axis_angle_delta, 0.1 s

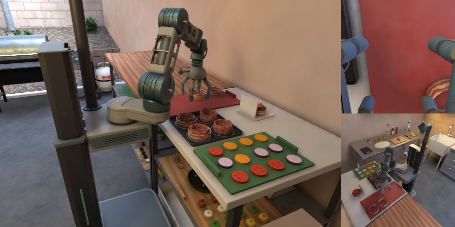R 480 114 81, -1 0 -100, 70 72 -1, 121, tips 0 -70 157, 70 0 158, 0 70 158, -70 0 158. Base. Camera -99 -903 527, 35 83 -44, 92 -39 1

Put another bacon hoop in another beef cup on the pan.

position: 3.3 4.1 -0.1; rotation: 0.42 -0.90 0.10 0.4; gripper: 12.1; thumb: 0.0 -0.1 0.0; index: 0.1 0.0 0.0; middle: 0.0 0.0 0.0; ring: -0.1 0.0 0.0
base: 0.0 0.0 0.0
